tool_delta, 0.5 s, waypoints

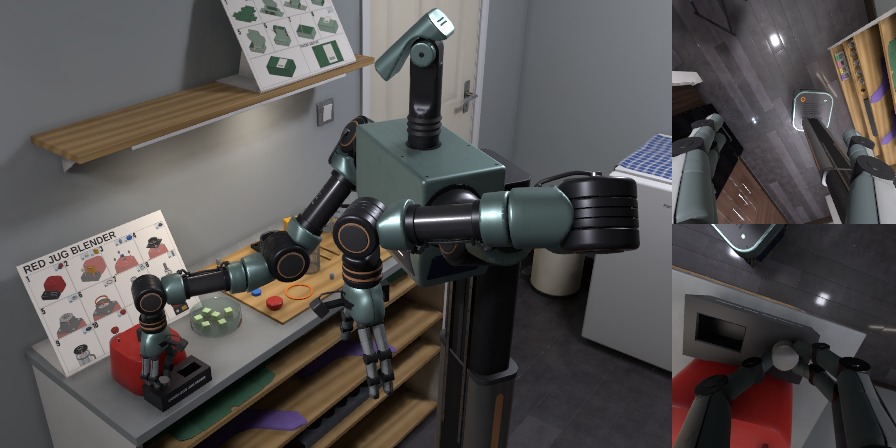R -426 1093 1328, 0 100 0, -34 0 -94, 19, tips 0 -19 145, 12 18 146, -12 15 146. L 30 713 909, 0 100 0, -35 0 94, 126, tips 0 75 145, 12 -74 147, -12 -74 147. Base. Camera 1158, -1 46 89, 100 2 0

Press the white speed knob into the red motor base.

R501499508500500500485t500534480i500473487m500475488 L499500500 B500500500
